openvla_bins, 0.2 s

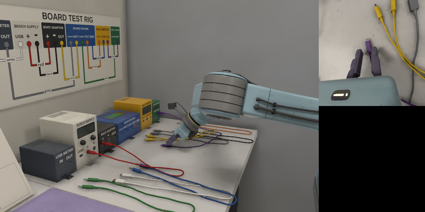R 45 123 1020, -67 64 37, 28 -24 93, 22. Base. Camera 393, 0 -97 -24

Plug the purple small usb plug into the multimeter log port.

123 135 131 128 127 128 77 128 128 128
